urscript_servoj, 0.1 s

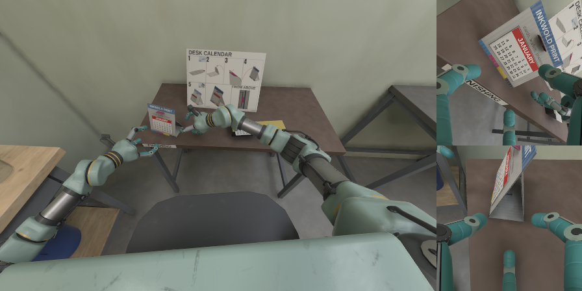R joints 57 15 -68 79 -125 46 -95, 613 109 65, 36 74 -56, 76 -59 -28, 67, tips 0 -42 146, 36 21 147, -35 21 147. L joints 3 51 -17 116 -153 33 6, 539 287 78, 86 -37 -35, 32 -15 94, 87, tips 0 51 147, 44 -25 147, -45 -26 147. Torso joints 380. Base. Camera 99 -3 586, 60 -4 -80, -7 -100 0
servoj([0.9897, 0.2614, -1.1803, 1.3732, -2.1889, 0.8010, -1.6527]) # right
rq_move(135) # right
set_thumb([0.000, -0.042, 0.146]) # right
set_index([0.036, 0.021, 0.147]) # right
set_middle([-0.035, 0.021, 0.147]) # right
servoj([0.0542, 0.8940, -0.2939, 2.0248, -2.6626, 0.5682, 0.1089]) # left
rq_move(99) # left
set_thumb([0.000, 0.051, 0.147]) # left
set_index([0.044, -0.025, 0.147]) # left
set_middle([-0.045, -0.026, 0.147]) # left
set_torso([0.380])
set_base([0.000, 0.000, 0.0000])

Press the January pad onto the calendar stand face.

servoj([0.9767, 0.3338, -1.1761, 1.4632, -2.1904, 0.8137, -1.6362]) # right
servoj([0.0545, 0.8947, -0.2945, 2.0229, -2.6606, 0.5663, 0.1086]) # left
set_thumb([0.000, 0.052, 0.147]) # left
set_base([0.000, 0.000, -0.0005])
